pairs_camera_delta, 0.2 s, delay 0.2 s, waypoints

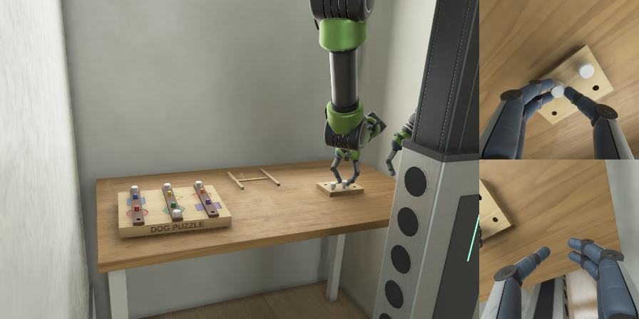R 590 46 1418, -4 95 31, 100 3 3, 27, tips 0 -22 145, 12 21 146, -12 22 146. L 398 79 1461, -4 95 31, -92 -16 37, 14, tips 0 16 146, 12 -16 147, -12 -15 147. Base. Camera 563, 4 -95 -31

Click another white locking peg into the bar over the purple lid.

R: position x=+0 y=+0 z=+0 rotation rx=+0.1 ry=-0.4 rz=-0.3 grip=+1 thumb thumb_x=+0 thumb_y=+1 thumb_z=+0 index index_x=+0 index_y=+0 index_z=+0 middle middle_x=+0 middle_y=+0 middle_z=+0 | L: position x=-19 y=-36 z=-22 rotation rx=+0.0 ry=+0.0 rz=+0.0 grip=-14 thumb thumb_x=+0 thumb_y=-17 thumb_z=-8 index index_x=+0 index_y=+14 index_z=-5 middle middle_x=+0 middle_y=+14 middle_z=-5 | base forward=+0 left=+0 turn_left=+0.0
